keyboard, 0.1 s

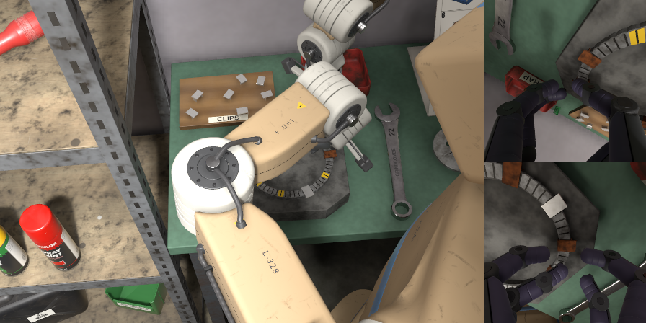R 92 839 617, 0 100 0, 75 0 66, 31, tips 0 -24 130, 0 24 130. L 116 820 601, 7 85 52, -79 36 -49, 14, tips 0 16 146, 0 -15 147. Base. Camera 896, -5 83 55, 100 6 0

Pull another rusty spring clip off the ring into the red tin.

R> f6 s1 x1 L> s1 x1
